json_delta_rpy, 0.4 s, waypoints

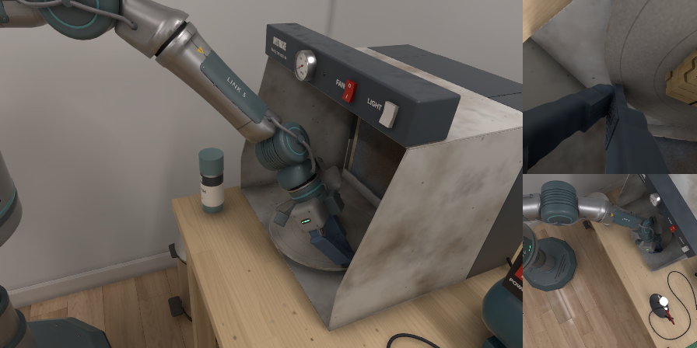R 834 244 46, 61 -9 -78, 2 99 -10, 0. Camera 854 -285 554, -30 79 -54, 92 38 4

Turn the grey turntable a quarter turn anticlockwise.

{"arm": {"position": {"x": 6.0, "y": 4.4, "z": -2.8}, "rotation": {"roll": 0.0, "pitch": -0.1, "yaw": 0.1}}}
